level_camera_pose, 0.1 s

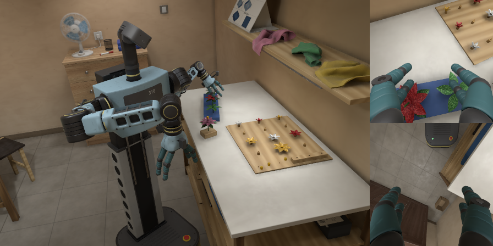R -78 629 845, 0 100 0, 76 0 65, 112, tips 19 -66 131, 19 66 131, -19 66 131, -19 -66 131. L 154 815 1835, 60 79 -14, -24 1 -97, 74, tips 19 45 131, 19 -45 131, -19 -44 131, -19 45 131. Base. Camera 956, -4 48 87, 100 8 0
R480657461500600500576500565112t500500500i500500500m500500500r500500500 L539704709560579486476501403074t500500500i500500500m500500500r500500500 B500500500

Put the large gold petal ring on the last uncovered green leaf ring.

L548706692557578474458501409075i500499500m500499500r500501500
